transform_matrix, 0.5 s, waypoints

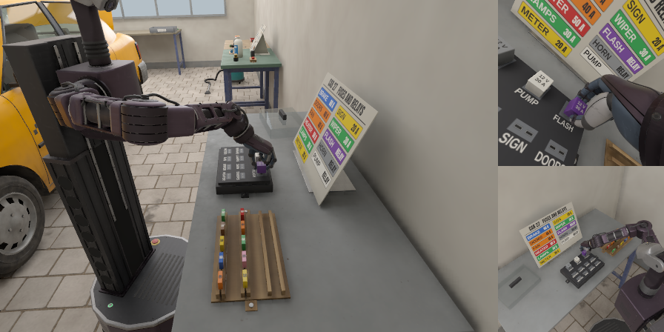R 542 -2 68, 0 0 -100, 96 29 0, 23, tips 12 20 104, 20 56 105, 5 56 105, -8 35 47, -18 36 43. Base. Camera 698 -755 526, -22 83 -51, 97 24 -2
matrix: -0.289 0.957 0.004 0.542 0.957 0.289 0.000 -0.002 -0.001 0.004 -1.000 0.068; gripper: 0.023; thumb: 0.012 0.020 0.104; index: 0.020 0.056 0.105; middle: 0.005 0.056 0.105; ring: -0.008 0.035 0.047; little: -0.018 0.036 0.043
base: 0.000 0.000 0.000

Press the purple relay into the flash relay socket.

matrix: -0.291 0.957 0.002 0.541 0.957 0.291 -0.001 -0.002 -0.002 0.002 -1.000 0.060; gripper: 0.006; thumb: 0.018 0.065 0.078; index: 0.017 0.033 0.095; middle: 0.004 0.031 0.091; ring: -0.009 0.035 0.047; little: -0.018 0.035 0.044
